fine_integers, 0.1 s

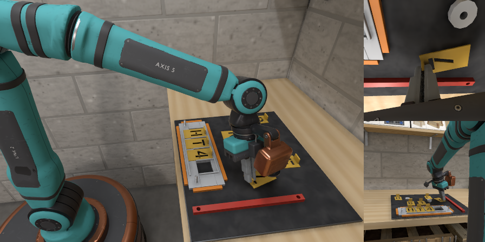R 680 98 44, 21 -28 -94, 79 61 0, 3. Camera 605 -293 507, -21 77 -60, 97 24 -3
67993,9803,4369,12362,25281,-2228,298

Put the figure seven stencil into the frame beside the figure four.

67611,10019,7353,10103,26175,-1824,0
